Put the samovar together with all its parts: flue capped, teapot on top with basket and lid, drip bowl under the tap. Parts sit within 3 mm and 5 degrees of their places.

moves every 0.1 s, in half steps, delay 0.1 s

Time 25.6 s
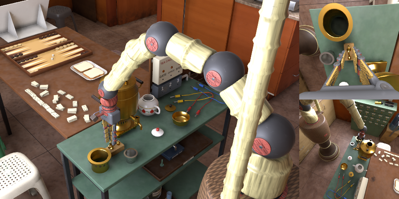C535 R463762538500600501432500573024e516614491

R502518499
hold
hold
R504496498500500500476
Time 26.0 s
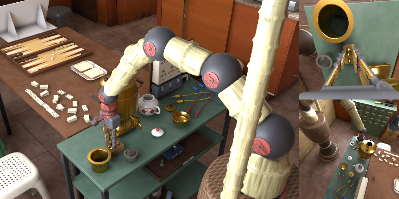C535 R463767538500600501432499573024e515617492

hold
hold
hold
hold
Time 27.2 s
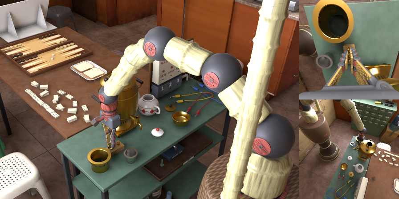C535 R464767538500600501432500573005e515618492

R504454500
R509432505
R521424508
R538414517
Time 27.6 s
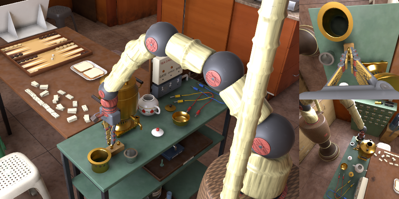C535 R464760538500600501432499573005e517612490

R556406524500500500500
R569402529
R574404531
R576414541
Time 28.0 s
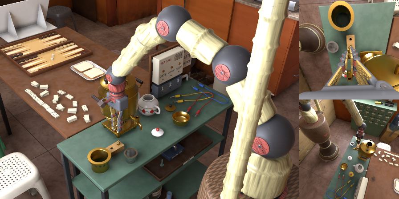C535 R474743542499600502432498573005e527598489

R579430553
R575454568
R566474574
R548488562
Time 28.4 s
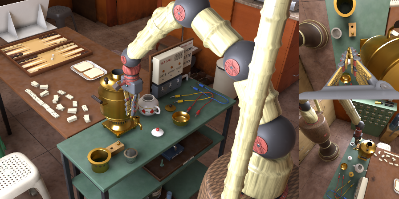C535 R489729552499600501432499573005e538588491

R531496541
R515498520
hold
hold
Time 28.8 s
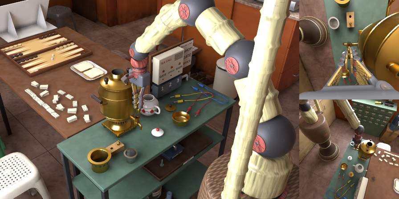C535 R495728562500600501432500573005e541590496

hold
hold
hold
hold
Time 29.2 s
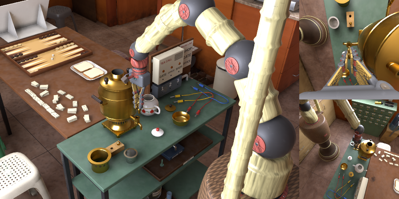C535 R495728562500600501432499573005e542590496

R504498498
R504498498
hold
hold
R495504493
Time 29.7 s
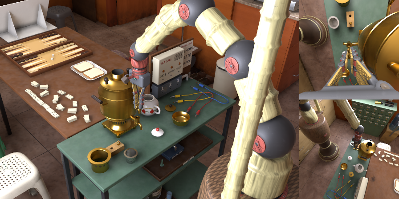C535 R496728562500600501432499573005e542590496

R488512488
R487518486
R492518491
R498518494
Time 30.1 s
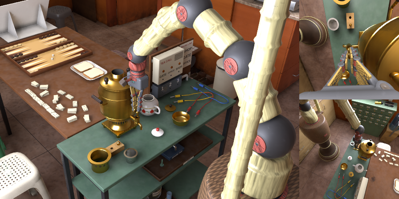C535 R493731560500600501432499573005e540591496

R503518497
R504516498
R502514499
R502512499
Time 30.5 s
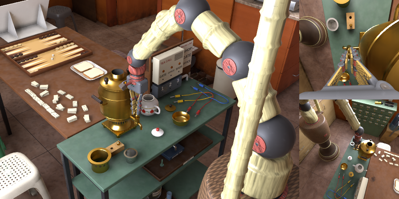C535 R493735560500600501432499573005e539594497

R502512499
hold
R504502498
hold
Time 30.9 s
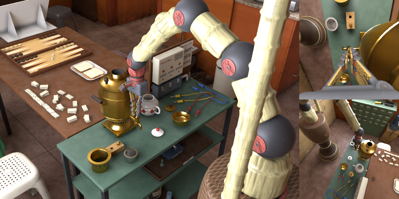C535 R493737560500600501432499573005e538596498

hold
R504502498500498500512
hold
hold
hold
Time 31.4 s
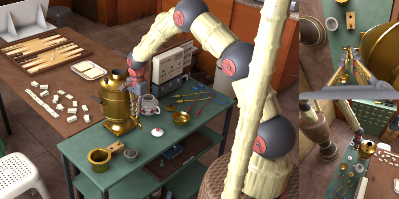C535 R493737560500600501431499573005e538596498

hold
hold
hold
hold
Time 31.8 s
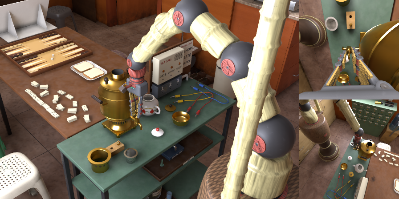C535 R493738560500600501431499573018e538596498

hold
R502496499
hold
hold
hold
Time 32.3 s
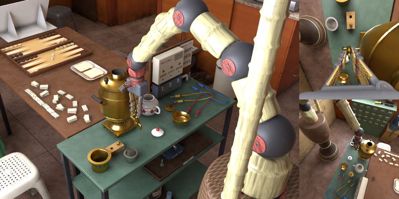C535 R493738560500600501431499573018e538596498

R504476498
R504454498
R502434499
R502430495500500500514
R500436478
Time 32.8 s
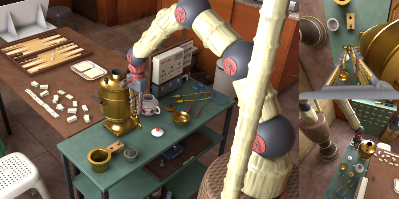C535 R493731560500600502431499573018e540591495

R494448461498496501500
R484480437498492501500
R472514423498488501500
R459552424500484500500
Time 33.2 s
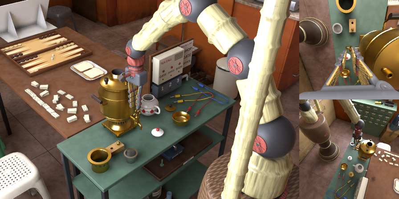C535 R491721553499600501429499571020e541584489

R451576445500482500500
R448596470500482500500
R449604491498482501500
R453602507501482502500
